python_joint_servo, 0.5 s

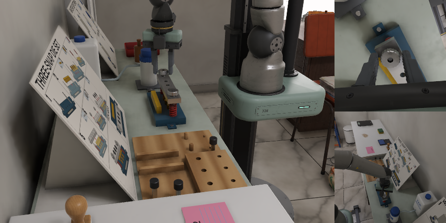R joints 75 4 -7 128 1 49 122, 94 -353 72, 0 0 -100, 40 92 0, 37. Torso joints 406. Camera 1103 -512 421, -89 15 -43, 17 98 -1
arm.servo_j([1.310, 0.065, -0.114, 2.227, 0.010, 0.852, 2.124])
arm.gripper.move(0.037)
torso.move(0.406)

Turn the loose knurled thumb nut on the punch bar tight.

arm.servo_j([1.326, 0.064, -0.096, 2.228, 0.006, 0.850, 1.019])
